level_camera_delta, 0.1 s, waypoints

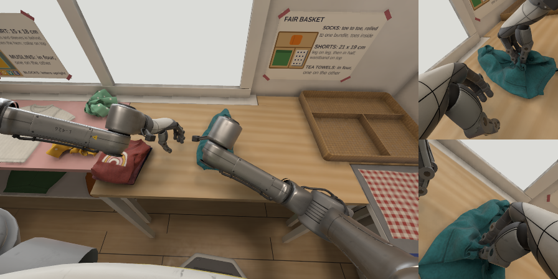R 36 594 443, 0 100 0, 7 0 100, 1, tips 16 38 135, 25 54 136, 4 56 136, -12 51 132. L -131 567 421, 17 98 -12, -57 0 -82, 41, tips 14 -22 134, 25 -80 135, 6 -80 135, -12 -81 131. Base. Head 9 52. Camera 1496, 0 79 62, 100 0 0

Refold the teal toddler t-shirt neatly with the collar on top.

R487511497500500500499t506547474i492474486m502485492r500500500 L499500500500499500499t500501500i501500500m500500500r500500500 B499500500 E502500
